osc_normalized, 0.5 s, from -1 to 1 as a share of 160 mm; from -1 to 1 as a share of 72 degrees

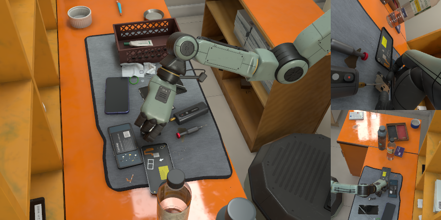R 537 536 12, 37 18 -91, -41 91 1, 17, tips 22 31 129, 23 81 131, 8 52 78, -14 50 70. Camera 158 1075 818, 34 -58 -74, -85 -53 3

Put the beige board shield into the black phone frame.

[0.023, 0.089, 0.005, 0.000, 0.000, 0.000, 0.96, 0.000, 0.000, 0.000, 0.000, 0.000, 0.000, 0.000, 0.011, -0.013, 0.000, 0.008, -0.012]
